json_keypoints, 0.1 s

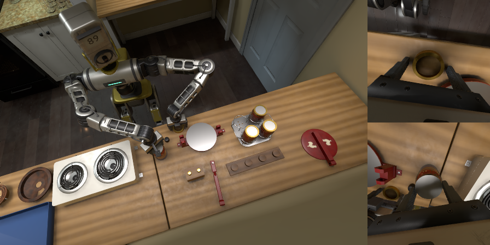R 461 140 132, 0 0 -100, 53 -85 0, 66. L 312 279 13, 0 0 -100, 2 100 0, 94. Base. Camera 796 304 1030, -45 1 -89, 21 97 -9
{"right": {"points": [461.5, 140.1, 252.1, 438.7, 176.6, 132.2, 484.1, 104.2, 132.0]}, "left": {"points": [311.7, 279.2, 133.5, 312.8, 336.3, 13.4, 310.7, 221.9, 13.5]}, "base": [0.0, 0.0, 0.000]}

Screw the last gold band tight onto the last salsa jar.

{"right": {"points": [461.7, 139.9, 252.0, 440.1, 174.3, 132.1, 482.9, 106.0, 131.9]}, "left": {"points": [311.7, 279.2, 133.6, 312.5, 319.3, 13.5, 311.0, 238.9, 13.6]}, "base": [0.0, 0.1, 0.000]}
